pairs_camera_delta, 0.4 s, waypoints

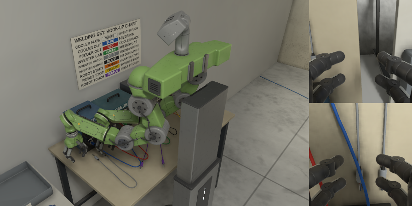R -293 286 1691, 0 84 54, -72 38 -58, 43, tips 19 -30 146, 18 30 146, -18 30 146, -18 -30 146. L -429 292 1517, 0 85 53, -72 37 -59, 44, tips 19 30 147, 18 -30 146, -18 -30 147, -18 30 147. Base. Camera 1227, 1 -85 -53

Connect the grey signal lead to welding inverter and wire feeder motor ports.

R: position x=+0 y=+5 z=+3 rotation rx=-0.2 ry=-0.2 rz=+0.6 grip=+1 thumb thumb_x=+0 thumb_y=+0 thumb_z=+0 index index_x=+0 index_y=+0 index_z=+0 middle middle_x=+0 middle_y=+0 middle_z=+0 ring ring_x=+0 ring_y=+0 ring_z=+0 | L: position x=+0 y=+0 z=+0 grip=+1 thumb thumb_x=+0 thumb_y=+0 thumb_z=+0 index index_x=+0 index_y=-1 index_z=+0 middle middle_x=+0 middle_y=-1 middle_z=+0 ring ring_x=+0 ring_y=+0 ring_z=+0 | base forward=+0 left=+0 turn_left=+0.0
